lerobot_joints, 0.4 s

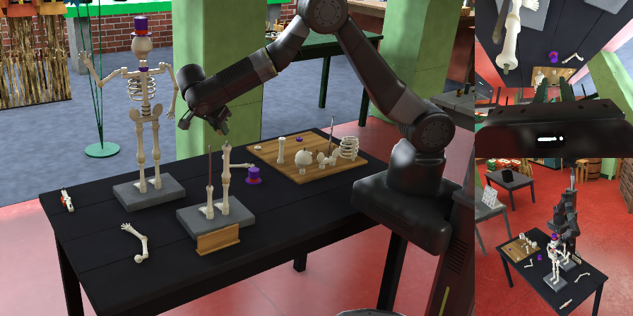R joints -61 53 67 -30 86 143, 463 393 272, 26 -56 -79, 94 33 8, 22. Torso joints 524. Base. Camera -631 1096 814, 74 -52 -44, -56 -83 3
{"j1.pos": -61.5, "j2.pos": 53.0, "j3.pos": 66.7, "j4.pos": -29.8, "j5.pos": 85.9, "j6.pos": 142.8, "grip.pos": 20, "t1.pos": 523.7, "forward.pos": 0.0, "left.pos": 0.0, "turn_left.pos": 0.0}

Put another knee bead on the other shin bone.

{"j1.pos": -68.8, "j2.pos": 54.0, "j3.pos": 57.9, "j4.pos": -25.8, "j5.pos": 95.5, "j6.pos": 139.5, "grip.pos": 0, "t1.pos": 523.7, "forward.pos": 0.0, "left.pos": 0.2, "turn_left.pos": 0.0}
